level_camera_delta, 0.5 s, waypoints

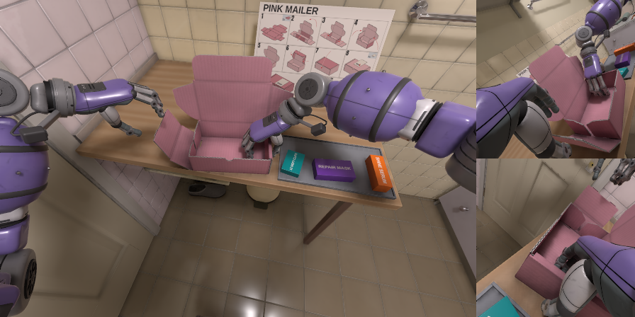R 71 447 360, 5 100 0, -100 5 1, 48, tips 15 16 124, 21 80 125, 4 78 125, -13 78 121. L -211 310 346, 31 92 24, -73 39 -56, 53, tips 15 -13 125, 21 -81 125, 4 -81 125, -12 -82 121. Base. Head 7 53. Camera 1286, 0 79 61, 100 0 0

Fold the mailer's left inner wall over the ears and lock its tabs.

R502512498499499497503t500501500i501505501m500501501r500500500 L466562511501484500490t500493499i500506500m500504500r500506500 B500500500
